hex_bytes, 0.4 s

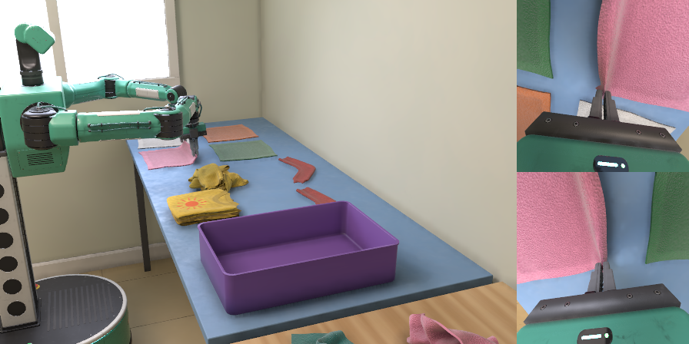R -276 695 2159, 7 100 2, 94 -8 32, 3. L -352 694 2361, 8 100 3, -94 8 -33, 4. Base. Camera 740, -1 34 94, 100 2 0

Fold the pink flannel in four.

7F76CD6856C57FD7E8FFF8059456769387FC805F11800800800
